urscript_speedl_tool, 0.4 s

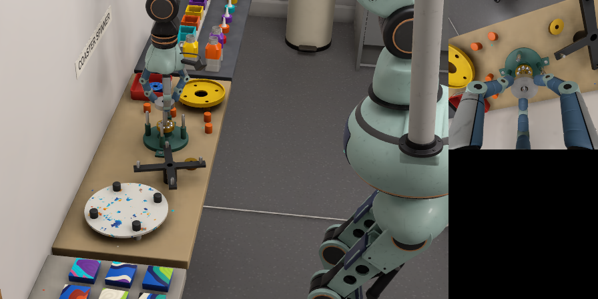R -120 926 1521, -1 100 0, -79 -1 -62, 40, tips 0 -27 146, 25 14 146, -25 14 146. Base. Camera 1840, 1 57 82, 100 -2 0

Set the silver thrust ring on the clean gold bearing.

speedl(in_tool([0.000, 0.000, 0.117, 0.00, 0.00, 0.00]), a=5)
rq_move(210)
set_thumb([0.000, 0.000, 0.000])
set_index([0.000, 0.000, 0.000])
set_middle([0.000, 0.000, 0.000])
set_base([0.000, 0.000, 0.000])
